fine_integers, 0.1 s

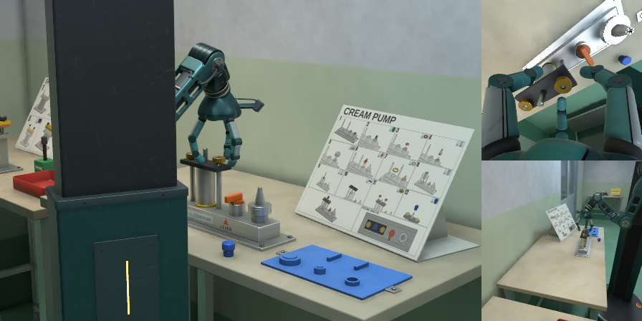R 192 -321 1018, 0 0 -100, -71 70 0, 69, tips 0 -43 152, 37 21 152, -37 21 152. Base. Camera -1422 312 1397, 90 -38 -22, -39 -92 0
19227,-32120,101757,12079,-28973,46,6859,0,-4285,15213,3658,2112,15213,-3698,2135,15210,0,0,0

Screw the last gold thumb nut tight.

19200,-32321,101798,12356,-28924,-50,7025,0,-4363,15208,3773,2170,15203,-3782,2233,15218,-21,0,-4
